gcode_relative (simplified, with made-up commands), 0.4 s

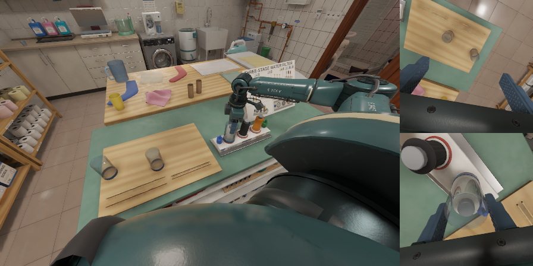R 395 -431 131, 1 1 -100, -78 62 0, 57. L 416 28 569, 0 0 -100, 0 100 0, 110. Base. Head -34 46. Camera 96 -46 564, 57 -39 -72, -57 -82 0

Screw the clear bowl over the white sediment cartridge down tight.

T1 G91 G1 X0.4 Y-0.1 Z-0.1 A-0.4 B0.3 C0.1 S72.4
